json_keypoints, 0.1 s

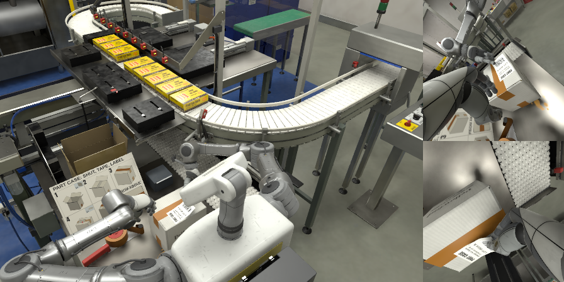R 525 -155 232, -52 73 -44, -14 -58 -80, 0, tips 18 44 134, 18 57 135, 7 48 70, -11 45 62. L 525 55 277, 19 -1 -98, -15 99 -4, 39, tips 14 -23 134, 25 -78 135, 7 -79 135, -12 -80 131. Base. Camera -325 355 1362, 62 -47 -62, -60 -80 1
{"right": {"points": [587.4, -243.2, 284.9, 526.2, -149.7, 240.3, 523.3, -161.3, 224.3], "thumb": [17.5, 44.5, 134.2], "index": [17.8, 56.8, 135.3], "middle": [6.8, 48.1, 69.6], "ring": [-10.9, 44.8, 62.3]}, "left": {"points": [502.0, 56.6, 394.9, 520.9, 84.8, 276.1, 529.9, 26.1, 278.4], "thumb": [14.0, -22.9, 134.0], "index": [24.6, -78.1, 135.5], "middle": [6.5, -78.9, 135.5], "ring": [-11.6, -79.5, 131.1]}, "base": [0.0, 0.0, 0.000]}

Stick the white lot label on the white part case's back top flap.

{"right": {"points": [587.3, -243.3, 285.1, 526.1, -149.7, 240.3, 523.3, -161.4, 224.3], "thumb": [17.6, 50.3, 132.5], "index": [18.8, 50.7, 133.3], "middle": [6.8, 48.1, 69.4], "ring": [-10.9, 44.6, 63.1]}, "left": {"points": [495.3, 25.6, 394.3, 498.9, 59.8, 275.6, 519.5, 4.2, 275.0], "thumb": [13.8, -22.2, 133.8], "index": [24.6, -78.2, 135.5]}}
